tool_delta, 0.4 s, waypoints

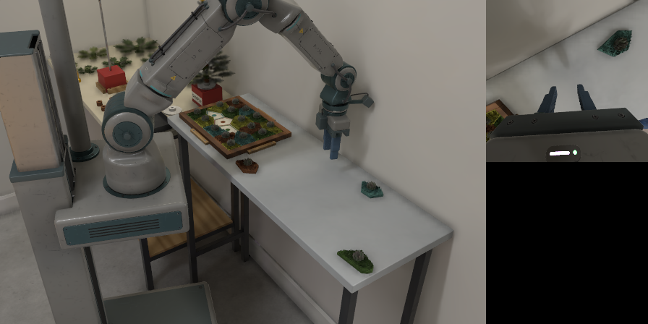R 236 771 1214, 0 100 0, 22 0 -97, 40. Camera 1621, 0 55 83, 100 1 0

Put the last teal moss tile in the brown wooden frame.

R572617512500500500500
